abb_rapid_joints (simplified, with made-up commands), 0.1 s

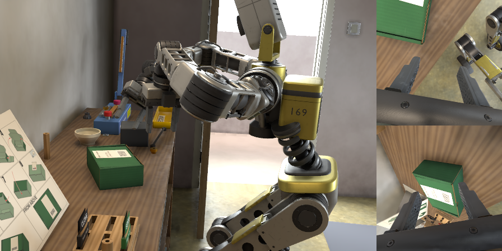R joints 101 26 -102 98 -75 40 -68, 472 61 836, 16 65 -75, -65 -50 -57, 60. L joints 140 80 -116 139 -68 89 7, 286 251 883, 11 -14 -98, -78 -62 0, 60. Torso joints 232. Base. Camera -104 1348 1203, 27 -93 -26, -96 -29 5
T_ROB_R: MoveAbsJ [100.6,25.8,-102.2,97.5,-75.2,40.0,-68.5], v10, fine, tool0;
T_ROB_R: g_MoveTo 59.7;
T_ROB_L: MoveAbsJ [140.1,79.8,-115.8,138.8,-67.9,89.4,7.3], v10, fine, tool0;
T_ROB_L: g_MoveTo 59.9;
Set_torso [232.1];
Set_base [0.0,0.0,0.0];

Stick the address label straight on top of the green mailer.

Stop;
